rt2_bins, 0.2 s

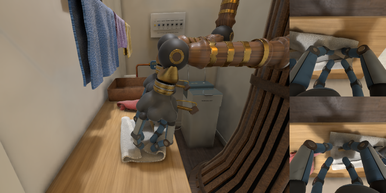R 517 80 903, 21 0 -98, 69 71 15, 49, tips 0 -35 179, 34 0 179, 0 34 179, -34 0 179. L 541 239 890, 27 0 -96, -68 70 -19, 38, tips 0 29 178, 28 0 178, 0 -28 178, -28 0 178. Base. Camera 534 632 1202, 3 -93 -36, -100 -2 -3

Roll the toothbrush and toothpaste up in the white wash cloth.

0 128 128 122 128 128 128 190 128 128 128 128 128 128 128 128 128 128 128 128 128 128 128 128 128 128 206 128 128 128 128 128 128 128 128 128 128 128 128 128 128 128
